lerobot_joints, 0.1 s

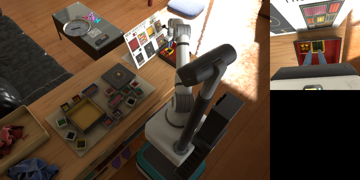R joints 46 56 68 0 55 -47, 535 -492 94, 0 -1 -100, 2 -100 1, 20. Torso joints 494. Base. Camera -212 643 1308, 42 -41 -81, -70 -71 0
{"j1.pos": 45.8, "j2.pos": 56.4, "j3.pos": 67.8, "j4.pos": -0.4, "j5.pos": 55.2, "j6.pos": -46.7, "grip.pos": 19, "t1.pos": 493.8, "forward.pos": 0.0, "left.pos": 0.0, "turn_left.pos": 0.0}

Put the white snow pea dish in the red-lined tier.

{"j1.pos": 42.4, "j2.pos": 50.4, "j3.pos": 77.7, "j4.pos": -0.3, "j5.pos": 51.3, "j6.pos": -47.3, "grip.pos": 19, "t1.pos": 493.7, "forward.pos": 0.0, "left.pos": 0.0, "turn_left.pos": 0.0}
